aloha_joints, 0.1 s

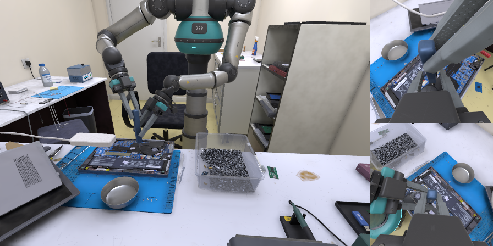R joints 4 63 -24 113 68 -50 -18, 386 -223 183, 40 41 -82, 70 -71 -1, 19. L joints 21 -4 -62 78 1 -48 22, 387 -215 113, 51 -51 -70, -71 -71 0, 36. Torso joints 363. Camera 992 -1 472, -89 -6 -46, -7 100 1
[0.367, -0.071, -1.084, 1.365, 0.018, -0.842, 0.388, 0.45, 0.067, 1.099, -0.425, 1.966, 1.183, -0.879, -0.307, 0.24, 0.363]

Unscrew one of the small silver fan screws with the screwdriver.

[0.367, -0.071, -1.084, 1.365, 0.019, -0.841, 0.388, 0.45, 0.071, 1.097, -0.426, 1.962, 1.184, -0.881, -0.311, 0.02, 0.363]
